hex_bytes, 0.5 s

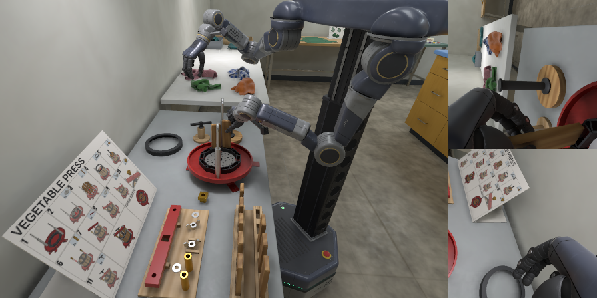R -118 304 1034, 0 100 0, -75 0 -66, 27, tips 15 26 125, 24 68 126, 6 68 125, -10 41 66, -21 39 60. L 28 495 904, -57 78 27, -39 3 -92, 6, tips 17 -35 124, 24 -57 125, 6 -56 125, -10 -43 56, -22 -42 51. Base. Camera 666, 1 55 83, 100 -1 0

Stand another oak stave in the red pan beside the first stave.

8097F97FA800800800B6D800800800800800800800800800800800800800800800873805880800800800FFF7CD8078038027E88017FA7FF7F6800800800800800800800800800
